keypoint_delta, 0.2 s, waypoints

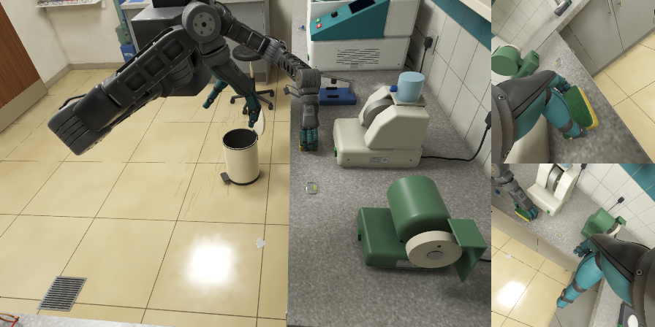R -75 417 693, -34 94 3, 93 34 -12, 96, tips 15 -12 123, 21 106 124, 4 106 125, -13 107 122. L 171 732 968, 10 99 2, 12 -4 99, 79, tips 15 1 124, 21 -93 125, 4 -92 125, -13 -89 121. Base. Camera 1663, -5 65 76, 100 8 0

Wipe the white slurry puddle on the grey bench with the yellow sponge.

R500500500t500500500i500500500r500500500 L502494529498500485502500515t500495500i500503500m500501500r500502500
